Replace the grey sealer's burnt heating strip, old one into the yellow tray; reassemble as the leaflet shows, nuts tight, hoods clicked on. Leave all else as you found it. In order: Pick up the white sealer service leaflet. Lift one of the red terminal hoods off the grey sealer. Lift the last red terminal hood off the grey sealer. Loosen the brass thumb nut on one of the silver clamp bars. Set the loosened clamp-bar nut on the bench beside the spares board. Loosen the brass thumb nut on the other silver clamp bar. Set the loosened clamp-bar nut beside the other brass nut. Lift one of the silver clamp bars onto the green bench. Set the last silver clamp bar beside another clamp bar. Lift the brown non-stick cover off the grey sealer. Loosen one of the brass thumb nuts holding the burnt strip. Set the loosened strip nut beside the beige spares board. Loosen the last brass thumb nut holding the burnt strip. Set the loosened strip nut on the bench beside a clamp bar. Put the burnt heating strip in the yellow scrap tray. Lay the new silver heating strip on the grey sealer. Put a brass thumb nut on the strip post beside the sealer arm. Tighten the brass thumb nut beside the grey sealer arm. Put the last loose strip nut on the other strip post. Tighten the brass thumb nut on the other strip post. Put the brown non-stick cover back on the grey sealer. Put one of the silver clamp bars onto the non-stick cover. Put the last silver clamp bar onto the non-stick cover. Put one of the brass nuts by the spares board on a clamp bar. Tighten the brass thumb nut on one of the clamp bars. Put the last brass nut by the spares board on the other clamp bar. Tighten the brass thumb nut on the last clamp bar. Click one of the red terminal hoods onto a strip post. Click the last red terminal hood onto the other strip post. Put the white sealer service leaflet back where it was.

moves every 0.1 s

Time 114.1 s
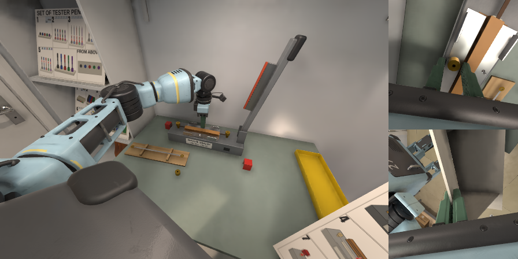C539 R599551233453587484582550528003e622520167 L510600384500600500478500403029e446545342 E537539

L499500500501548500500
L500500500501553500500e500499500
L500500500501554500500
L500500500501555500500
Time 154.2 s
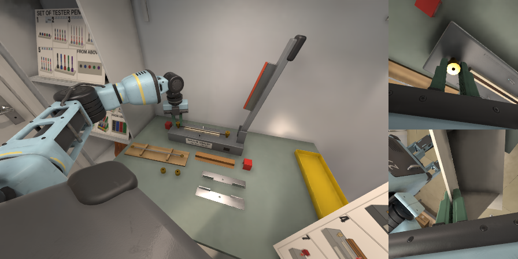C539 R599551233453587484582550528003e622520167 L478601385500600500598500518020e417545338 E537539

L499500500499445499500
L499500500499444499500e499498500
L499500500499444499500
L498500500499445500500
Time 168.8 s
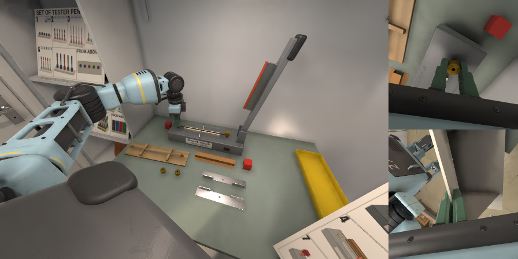C539 R599551233453587484582550528003e622520167 L478601385500600501494499600019e417545338 E537539

L498499499499445499500
L498499499499444499500e499497500
L498498499498444500500
L498498499498445500500
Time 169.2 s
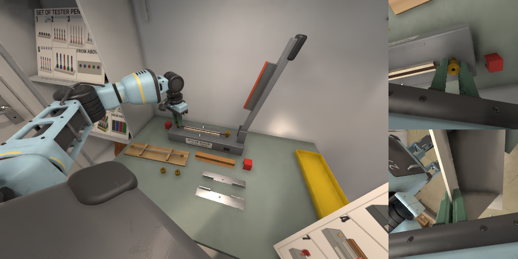C539 R599551233453587484582550528003e622520167 L478601385500600501422499563019e417545338 E537539

L498498498498444499500
L498498498499445499500e499499500
L499498498498445499500
L499498498498444499500
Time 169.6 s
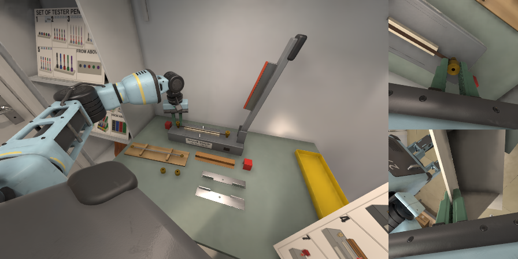C539 R599551233453587484582550528003e622520167 L478601385499600501401499485019e417545338 E537539

L499498498498445499500e500499500
L499498498499445499500
L499498498499445499500
L500498498499445499500e499499500
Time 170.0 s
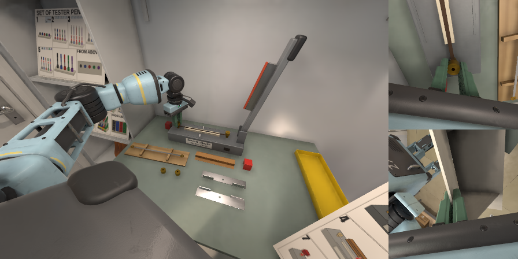C539 R599551233453587484582550528003e622520167 L478601385499600500444500417019e418546338 E537539

L500498499499449499500
L500498499499456499500
L500498499499473499500
L500498499500490499500
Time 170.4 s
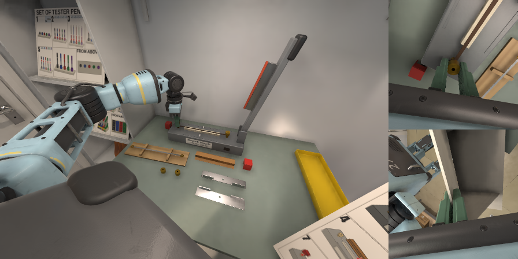C539 R599551233453587484582550528003e622520167 L478600385499600500502500400019e418545338 E537539

hold
hold
L500498499500501499510
hold
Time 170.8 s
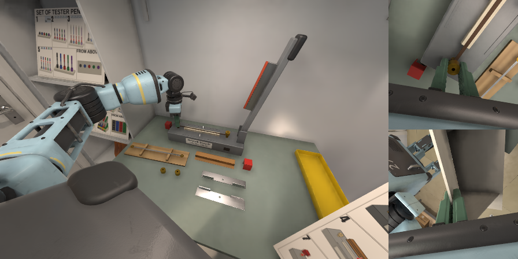C539 R599551233453587484582550528003e622520167 L478600385500600500504500400022e417546338 E537539

hold
L500500500500500500500
L500500501500503500500
L500500500500519500500
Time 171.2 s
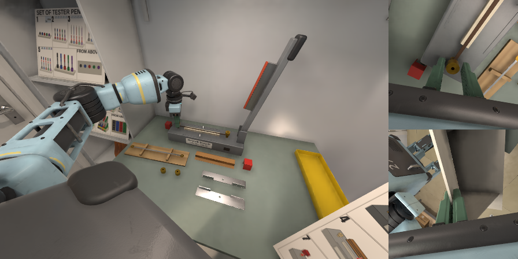C539 R599551233453587484582550528003e622520167 L478600385500600500502500400029e417545338 E537539

L500500500500536500500e499498499
L500501500501548500500
L500500500501553500500
L499501500501554501500
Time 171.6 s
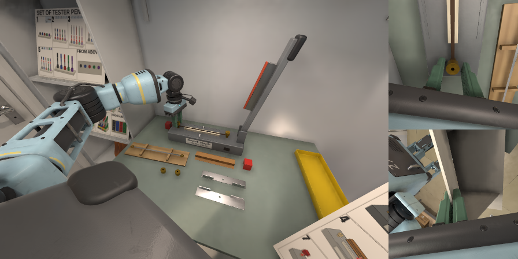C539 R599551233453587484582550528003e622520167 L478600385500600500441500420029e417546338 E537539

L500500500501555501500e499497499
L500500500501556500500
L500500500501555500500
L500501500501555500500
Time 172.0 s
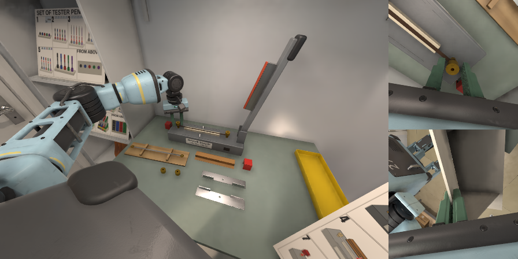C539 R599551233453587484582550528003e622520167 L478600385500600500401500490029e417545338 E537539

L500500500501555500500e500498500
L500500500501554501500
L500500500501555501500
L500501500501556501500
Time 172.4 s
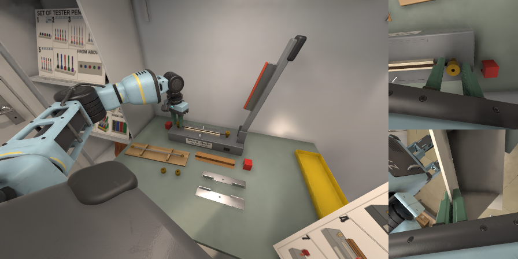C539 R599551233453587484582550528003e623520167 L478601385500600500425500566029e417546338 E537539

L500500501501555500500e498498499
L500500500501555500500
L500500500501555500500
L500500500501555501500
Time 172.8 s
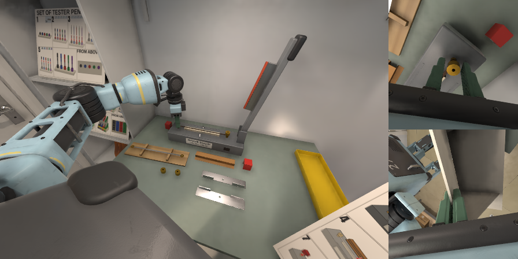C539 R599551233453587484582550528003e622520167 L478600385500600500498500600029e417545338 E537539

L499500500501555501500e500498500
L500500500501555500500
L500500500501555500500
L500501500501555501500
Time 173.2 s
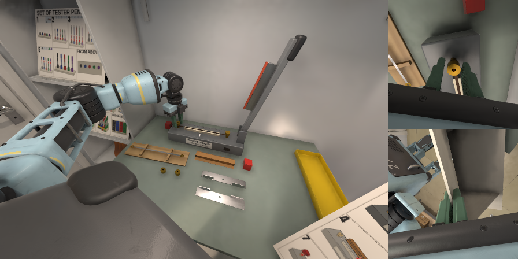C539 R599551233453587484582550528003e622520167 L478601385500600500573500569029e417546338 E537539

L500500500501555501500e499498499
L500500500501555500500
L500500500501554500500
L499501500500551500500
